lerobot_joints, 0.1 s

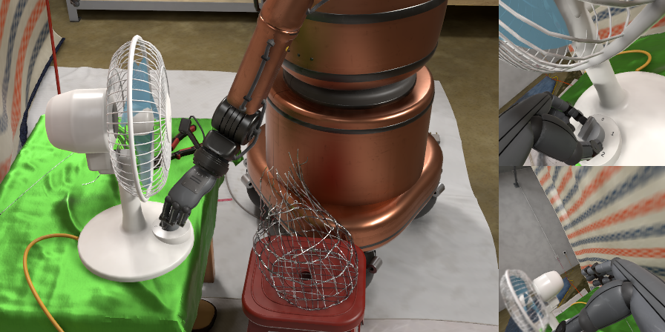R joints 33 74 20 88 79 47 -90, 540 -39 800, -13 96 -23, 99 15 9, 81, tips 13 -10 103, 18 89 104, 3 90 105, -11 90 102. L joints 37 95 4 64 -4 -32 1, 551 321 502, 27 -22 -94, -78 -62 -7, 15, tips 13 -20 104, 13 -57 105, 5 -37 60, -8 -34 53. Torso joints 70. Camera 823 1322 1367, -32 -74 -59, -91 41 -2
{"right_j1.pos": 32.6, "right_j2.pos": 74.5, "right_j3.pos": 19.7, "right_j4.pos": 87.8, "right_j5.pos": 79.3, "right_j6.pos": 47.0, "right_j7.pos": -89.7, "right_grip.pos": 100, "right_thumb_x.pos": 12.5, "right_thumb_y.pos": -10.3, "right_thumb_z.pos": 103.3, "right_index_x.pos": 17.8, "right_index_y.pos": 89.0, "right_index_z.pos": 104.3, "right_middle_x.pos": 3.3, "right_middle_y.pos": 89.6, "right_middle_z.pos": 105.3, "right_ring_x.pos": -10.6, "right_ring_y.pos": 89.9, "right_ring_z.pos": 102.2, "left_j1.pos": 37.1, "left_j2.pos": 94.8, "left_j3.pos": 4.4, "left_j4.pos": 63.7, "left_j5.pos": -3.6, "left_j6.pos": -31.8, "left_j7.pos": 0.9, "left_grip.pos": 18, "left_thumb_x.pos": 12.8, "left_thumb_y.pos": -19.7, "left_thumb_z.pos": 104.3, "left_index_x.pos": 13.2, "left_index_y.pos": -57.2, "left_index_z.pos": 104.6, "left_middle_x.pos": 5.2, "left_middle_y.pos": -36.7, "left_middle_z.pos": 59.9, "left_ring_x.pos": -8.4, "left_ring_y.pos": -33.6, "left_ring_z.pos": 53.2, "t1.pos": 69.6}

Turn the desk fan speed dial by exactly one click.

{"right_j1.pos": 32.6, "right_j2.pos": 74.5, "right_j3.pos": 19.7, "right_j4.pos": 87.8, "right_j5.pos": 79.3, "right_j6.pos": 47.0, "right_j7.pos": -89.7, "right_grip.pos": 100, "right_thumb_x.pos": 12.5, "right_thumb_y.pos": -10.3, "right_thumb_z.pos": 103.3, "right_index_x.pos": 17.8, "right_index_y.pos": 89.0, "right_index_z.pos": 104.3, "right_middle_x.pos": 3.3, "right_middle_y.pos": 89.6, "right_middle_z.pos": 105.3, "right_ring_x.pos": -10.6, "right_ring_y.pos": 89.9, "right_ring_z.pos": 102.2, "left_j1.pos": 37.1, "left_j2.pos": 94.7, "left_j3.pos": 4.4, "left_j4.pos": 63.7, "left_j5.pos": -3.6, "left_j6.pos": -31.9, "left_j7.pos": 0.9, "left_grip.pos": 0, "left_thumb_x.pos": 12.8, "left_thumb_y.pos": -19.7, "left_thumb_z.pos": 103.3, "left_index_x.pos": 13.3, "left_index_y.pos": -58.1, "left_index_z.pos": 104.6, "left_middle_x.pos": 5.2, "left_middle_y.pos": -36.7, "left_middle_z.pos": 62.5, "left_ring_x.pos": -8.4, "left_ring_y.pos": -33.6, "left_ring_z.pos": 55.8, "t1.pos": 69.6}
